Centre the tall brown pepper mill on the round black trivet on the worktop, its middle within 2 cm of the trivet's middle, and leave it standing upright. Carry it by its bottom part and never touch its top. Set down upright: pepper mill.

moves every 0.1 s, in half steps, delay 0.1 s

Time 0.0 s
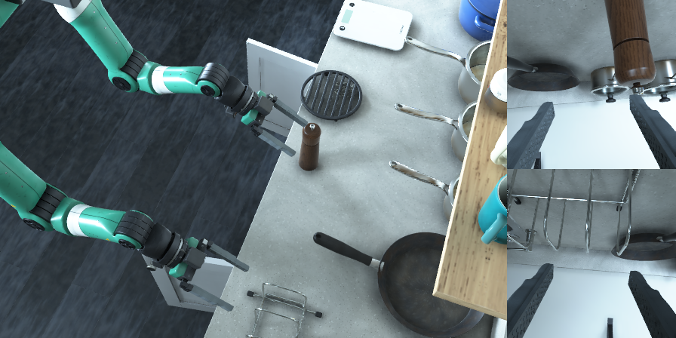C559 R487792350579554471535500594080e382773388 L521792443579554471535500594080e417773482

hold
L493510509500498500500
L480526522500496500500
L468554541501494502500
L463580553501492502500
L471602557501490504500
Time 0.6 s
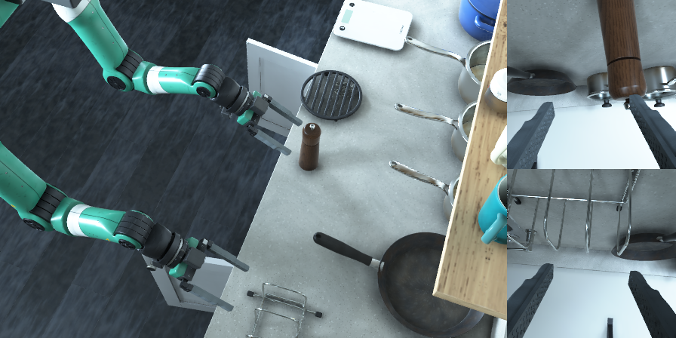C559 R487792350579554471535500594080e382773388 L518798448580554473532500595080e413774483

L481612555501488504500
L493602547501490502500
L501584540501492502500
L503554527
L503526514
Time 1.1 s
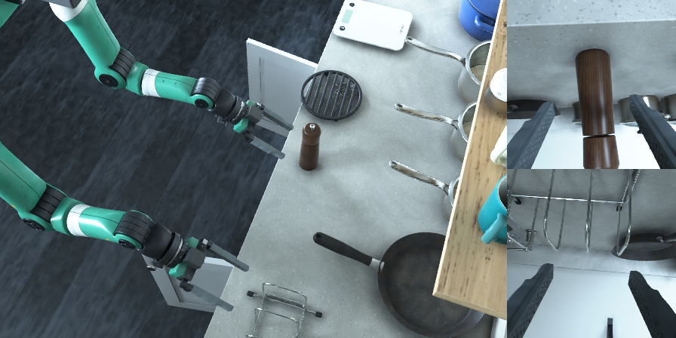C559 R487792350579554471535500594080e382773388 L515818458580556478526500597080e407776487

hold
hold
L504502499
L521510493
L542522485
L563530480
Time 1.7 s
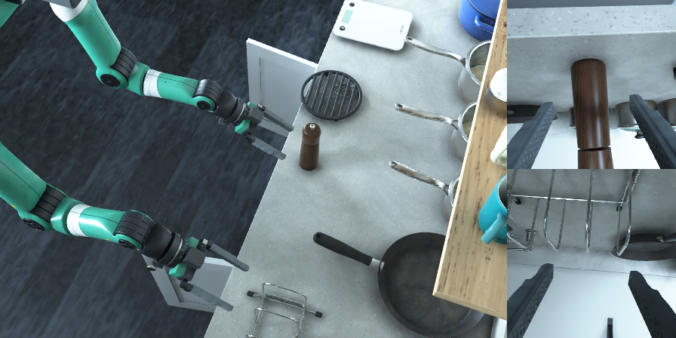C559 R487792350579554471535500594080e382773388 L516822459580556479525500597080e408775487

L574534476
L573532479
L566526481
L549520487
L535512490
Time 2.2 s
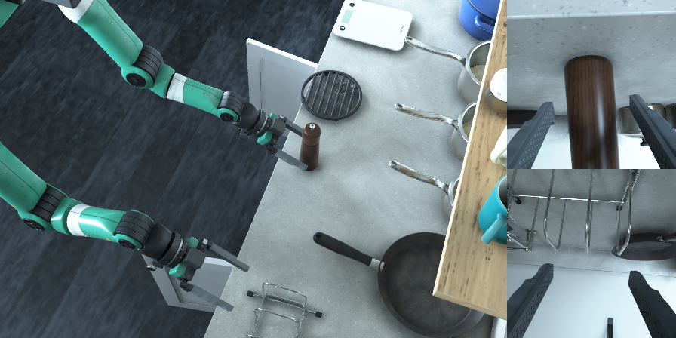C559 R487792350579554471535500594080e382773388 L531828455580556479525500597080e427768482

L520508495
hold
hold
L498500501500500500460
L498500501500500500460
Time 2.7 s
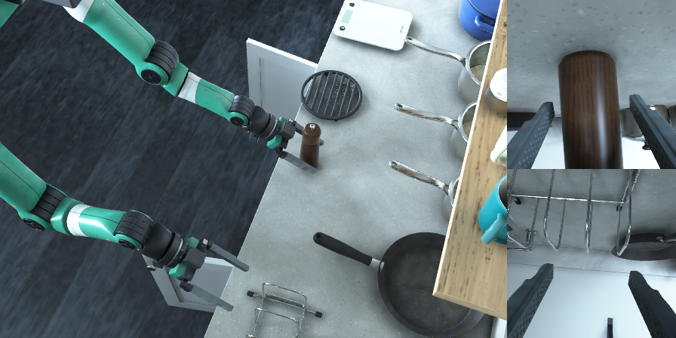C559 R487792350579554471535500594080e382773388 L536830453580556479525500597080e436763479

L500500500500500500460
L500500500500500500460
L500500500500500500460
L500500500500500500490
L500496500500500500490
